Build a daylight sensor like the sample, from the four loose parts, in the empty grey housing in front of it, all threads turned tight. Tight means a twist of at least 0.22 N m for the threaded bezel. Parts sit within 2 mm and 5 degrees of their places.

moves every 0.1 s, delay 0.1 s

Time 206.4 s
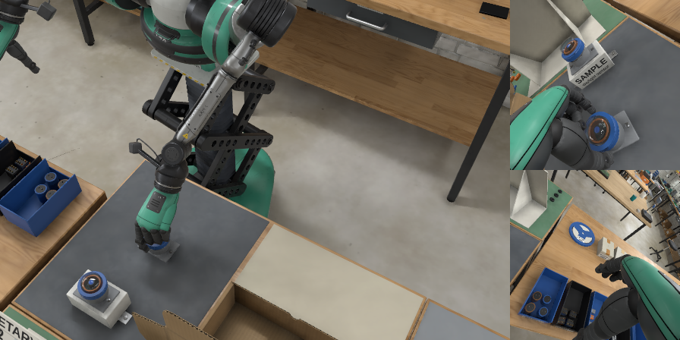C552 R372700465500600500436500423096t515488623i521606624m504606625r487607622l472604602e357694552 L440774418501600500541500591042t515492624i515415625m506457574r490460566l479461559e506672477

L500501500500458501500e502525481
L500501500500446501500e492533474
L501500501500440501500e483537472
L501500501499439502500e477538474
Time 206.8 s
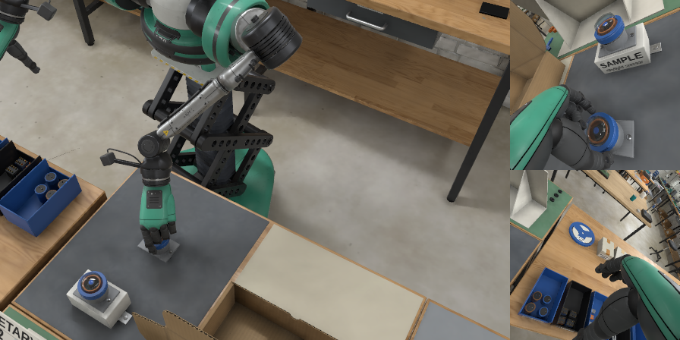C552 R373700465500600500436500423096t515488623i521606624m504606625r487607622l472604602e357694552 L440774418499600500490500599042t515492624i515415625m506457574r490460566l479461559e506680470

L501501502498441503500
L501502503496446504500
L499500503497465503500
L499500502499485501500e490506497
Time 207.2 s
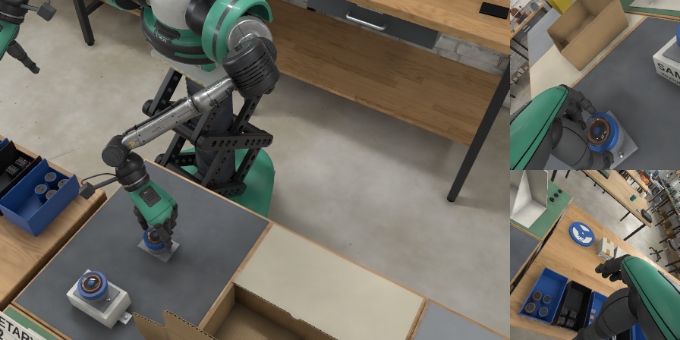C552 R372701465500600500436500423096t515488623i521606624m504606625r487607622l472604602e357694552 L441774418497600494416501555042t515492624i515415625m506457574r490460566l479461559e493691463

L500500500500497500500
hold
hold
L500499500500501501500t500496500i500505500
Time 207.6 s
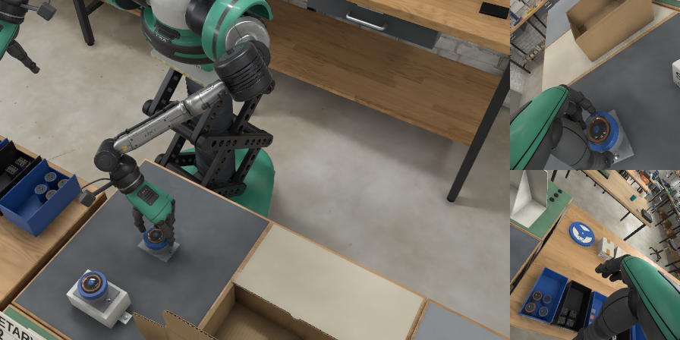C552 R373700465500600500436500423096t515488623i521606624m504606625r487607622l472604602e357694552 L440774418497600494413501549042t515492624i515415625m506457574r490460566l479461559e492692462

L500499500501503501500
L501500500501507500500t500496500i500505500
L501500500501514499500t500496500i501500500
L500500500502526497500t500500499i501501500
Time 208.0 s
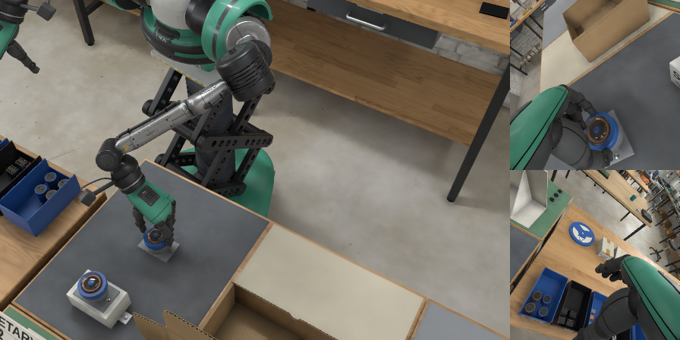C552 R372700465500600500436500423096t515488623i521606624m504606625r487607622l472604602e357694552 L440774418496600495417500555037t515489624i515418625m506457574r490460566l479461559e495691463

L499500499504538496500t500493500i501508500m500500499r500500499
L500500499503550496500t500487499i501515499m500500497r500500497l500500497
L501499499502558498500t500483499i501518498l501500497
L501499500501562499500t500483498m500500497r500500497
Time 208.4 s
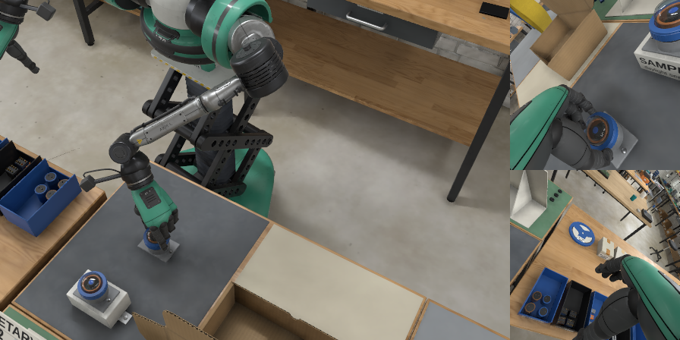C552 R372701465500600500436500423096t515488623i521606624m504606625r487607622l472604602e357694552 L440774418500600500460500592035t516489624i515420626m506457572r490460564l478461558e509691465

L501500501500562499500t500480497i502517497m500500497r500500497l501499498
L500500501499557500500t499480497m500500497l500500498
L500500501500550500500i502518497m500500497r500500497l500500498e533513513
L500500500500545500500t498482498m500500497r500500497l500500498e519504510
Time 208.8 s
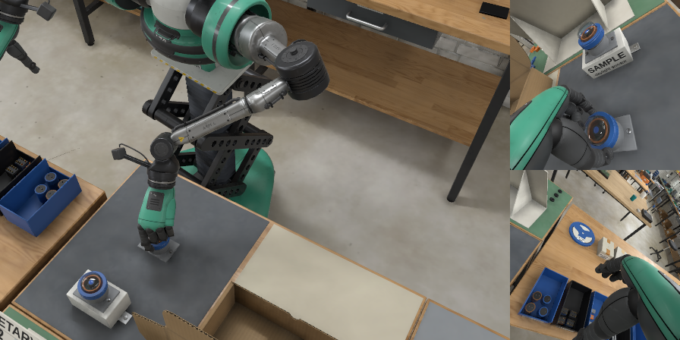C552 R372700465500600500436500423096t515488623i521606624m504606625r487607622l472604602e357694552 L440774418501600500532500595034t517487624i515420625m506457569r490460561l479460555e525698469

L501500499500542500500
L501500499501539501500m500500497r500499498l500499498
L501500499501538501500
L501500499501538500500
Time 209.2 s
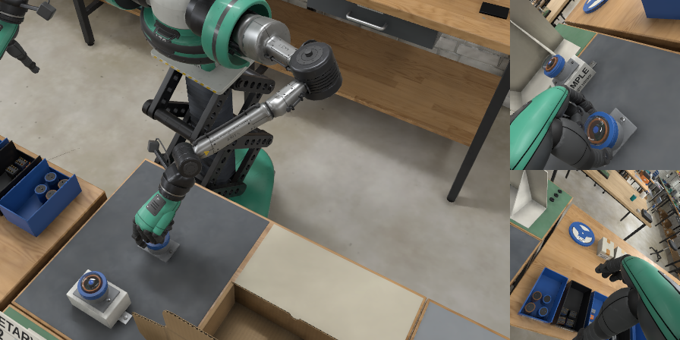C552 R372700465500600500436500423096t515488623i521606624m504606625r487607622l472604602e357694552 L440773418500600500583500556034t515488625i516420625m506456565r490460558l479460553e531702471

L501500499501540500500t500482497m500499498r499499499l500499499
L501500499501541500500
L502500499501546500500
L501499499501552500500r500499499
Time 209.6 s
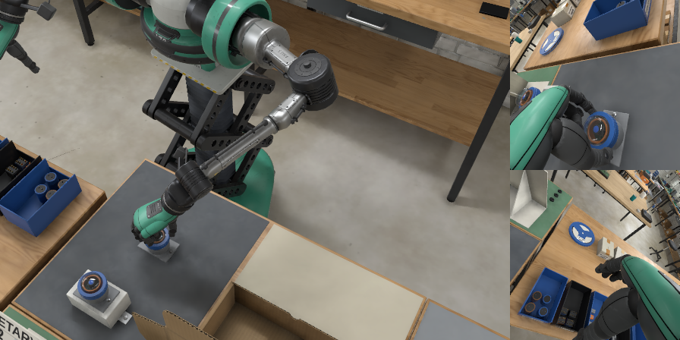C552 R372700465500600500436500423096t515488623i521606624m504606625r487607622l472604602e357694552 L440773418500600499600500503034t516487624i516420625m506456563r490459557l478458552e526706467

L501499499501557500500
L501499499499561501500
L501499500496562505500
L503499501493561511500
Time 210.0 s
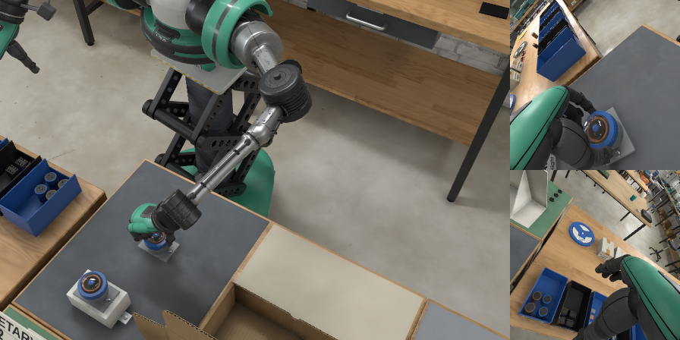C552 R372700465500600500436500423096t515488623i521606624m504606625r487607622l472604602e357694552 L440774417498600498572500430034t516486624i516419625m506455563r490458556l478458551e507708460

L504500500493556515500
L503500500495550514500
L502500499498540510500e470501497
L501499499500529506500
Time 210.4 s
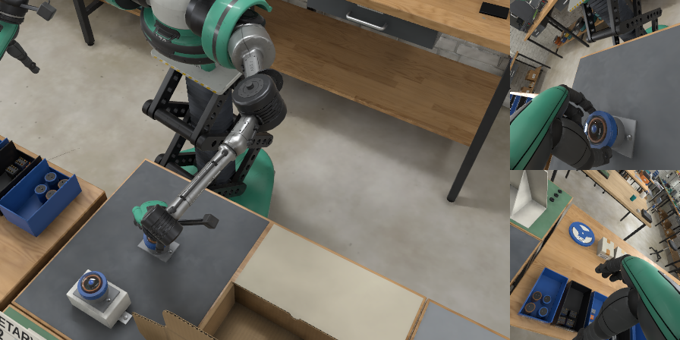C552 R373700465500600500436500423096t515488623i521606624m504606625r487607622l472604602e357694552 L441774417475597499505500400034t515486624i515419625m506455563r490458556l478458551e496710458

L500499499500518502500
L500499500
hold
L500499500500500500500
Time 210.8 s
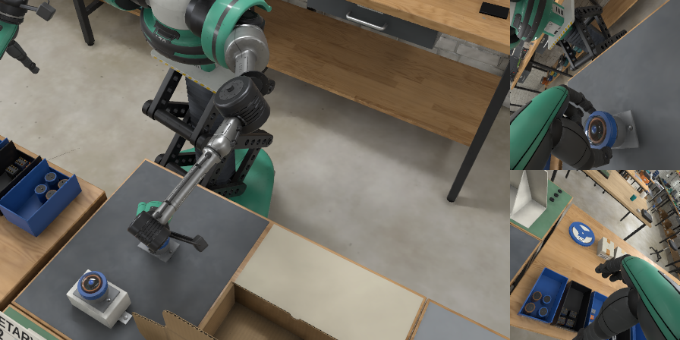C552 R372700465500600500436500423096t515488623i521606624m504606625r487607622l472604602e357694552 L441774417472596505484500401034t516486624i515419625m506455563r490458556l478458551e492710457

hold
hold
L500499501499499500500t500488499i501515498r500499499
L500499501499496500500t500496500i500505500r500499500
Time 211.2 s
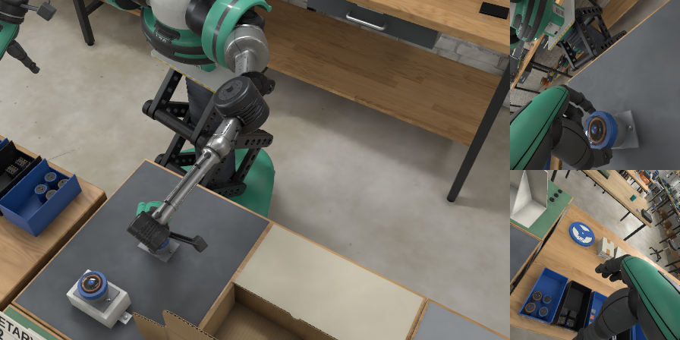C552 R372700465500600500436500423096t515488623i521606624m504606625r487607622l472604602e357694552 L441774417473596505484500401034t516486624i515419625m506455563r490458556l478458551e492710457

L500499502499490499500t500501500i500499500r500501500e510492501
L499499502500483498500t500501500i500498500r500501500
L498499501501471493500t500501500i500498500
L498499501502459488500t500501500i500498500
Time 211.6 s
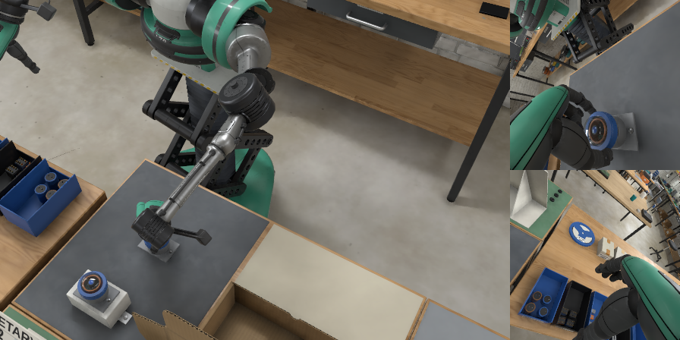C552 R372700465500600500436500423096t515488623i521606624m504606625r487607622l472604602e357694552 L440774418475597500501500400038t515489624i515417625m506455563r490459556l478458551e497708458

L497498500505449485500t501503500i500497500
L497498500508443485500i500497500
L498499499507439491500t500503500i500499500m500501503r500501502l500501501
L500499500504438497500m500501506r500501504l500502504
